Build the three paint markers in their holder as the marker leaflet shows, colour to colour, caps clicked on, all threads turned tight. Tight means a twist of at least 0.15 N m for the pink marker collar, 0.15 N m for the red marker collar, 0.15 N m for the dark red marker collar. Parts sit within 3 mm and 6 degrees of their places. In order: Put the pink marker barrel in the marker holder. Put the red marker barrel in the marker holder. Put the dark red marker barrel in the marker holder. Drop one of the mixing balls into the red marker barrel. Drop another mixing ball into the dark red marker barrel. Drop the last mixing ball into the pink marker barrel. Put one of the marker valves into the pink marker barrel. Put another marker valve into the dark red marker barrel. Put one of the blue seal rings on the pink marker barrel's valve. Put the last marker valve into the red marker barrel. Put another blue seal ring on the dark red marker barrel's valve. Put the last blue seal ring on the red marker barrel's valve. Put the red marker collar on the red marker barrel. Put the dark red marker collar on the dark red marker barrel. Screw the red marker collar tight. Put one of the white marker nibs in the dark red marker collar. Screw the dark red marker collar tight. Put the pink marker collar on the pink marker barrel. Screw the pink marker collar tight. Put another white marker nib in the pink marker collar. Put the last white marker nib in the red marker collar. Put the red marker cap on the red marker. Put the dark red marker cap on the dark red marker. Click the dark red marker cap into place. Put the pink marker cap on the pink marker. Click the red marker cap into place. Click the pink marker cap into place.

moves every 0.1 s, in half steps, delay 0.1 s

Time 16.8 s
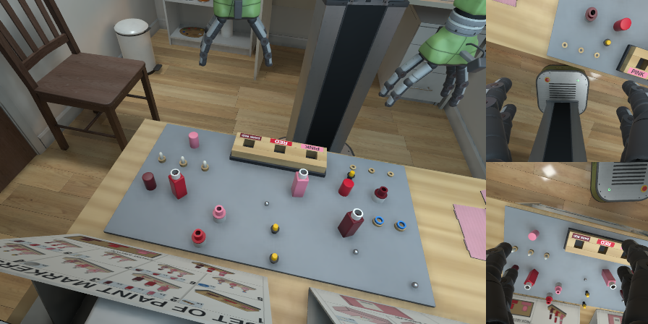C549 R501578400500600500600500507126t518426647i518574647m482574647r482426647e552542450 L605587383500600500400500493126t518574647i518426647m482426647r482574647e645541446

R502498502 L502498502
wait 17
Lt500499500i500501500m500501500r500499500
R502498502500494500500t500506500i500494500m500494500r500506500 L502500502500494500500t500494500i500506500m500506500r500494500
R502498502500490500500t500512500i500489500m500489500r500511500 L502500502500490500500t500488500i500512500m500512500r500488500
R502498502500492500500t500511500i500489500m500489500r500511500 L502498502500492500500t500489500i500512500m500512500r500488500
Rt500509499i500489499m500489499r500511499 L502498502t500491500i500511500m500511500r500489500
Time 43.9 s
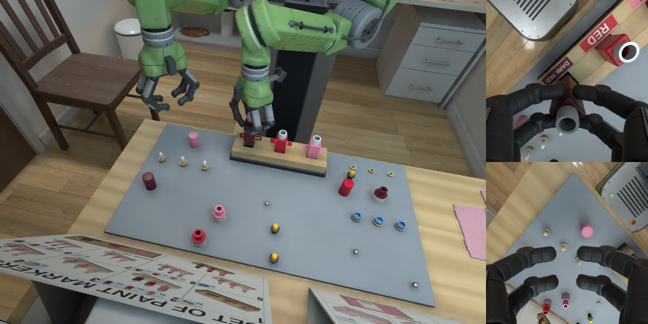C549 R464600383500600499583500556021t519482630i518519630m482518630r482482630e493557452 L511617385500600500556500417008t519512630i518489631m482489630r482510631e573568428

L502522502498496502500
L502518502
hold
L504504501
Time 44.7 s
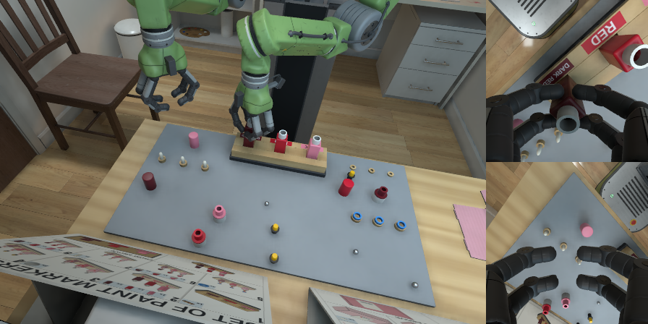C549 R464600383500600499583500556021t519482630i518519630m482518630r482482630e493557452 L511622385499600499558499419008t519512630i518489631m482489630r482510631e574570429

L502526500i500504498m500504497r500495497
L502526500t500499500i500501499m500501499r500498499
L502516500t500501500i500499500m500499500r500501500
L502506502m500498500
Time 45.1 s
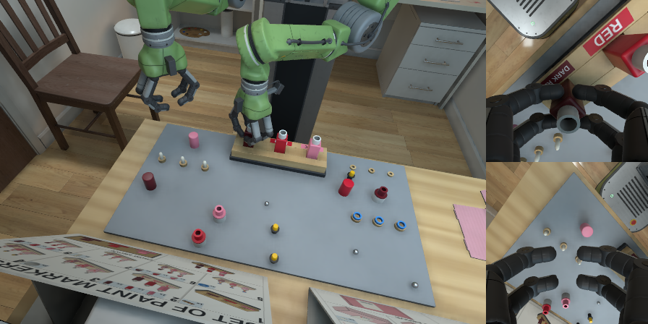C549 R464600383500600499583500556021t519482630i518519630m482518630r482482630e493557452 L511626385500600499558499419008t519513630i518489631m482489630r482510631e574571429

Lt500503500i500498500m500498500r500503500
L502498502t500503500i500497500m500497500r500503500
L502494500t500506500i500493500m500494500r500508500
L502476500i500493500m500493501r500508500
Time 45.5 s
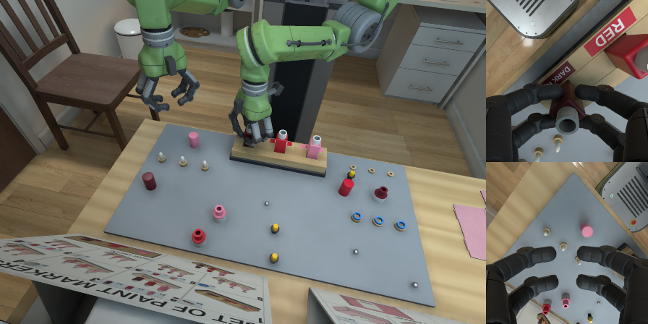C549 R464600383500600499583500556021t519482630i518519630m482518630r482482630e493557452 L511626385499600499558499419013t519516630i518486631m482486630r482513631e575571430

L502458500t500501500i500498500m500498501r500503500
L502446502t499500500i500499500m500498500r500501500
L504446499t500499500
L516462483500494500500m500499500
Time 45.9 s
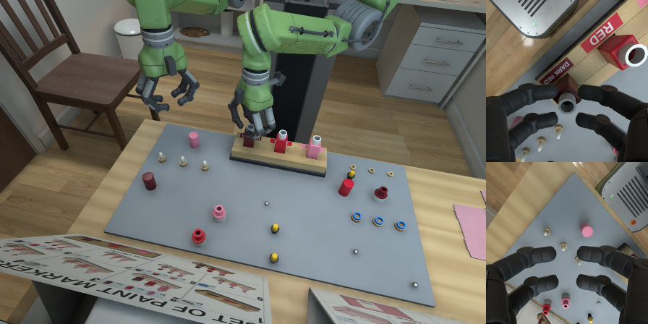C549 R464600383500600499583500556021t519482630i518519630m482518630r482482630e493557452 L511618385499600499558499419020t518518630i518482631m482482630r482518631e574569429

L531482462498486502500
L551504436497476503500
L566514416495470505500
L576520406492468506500
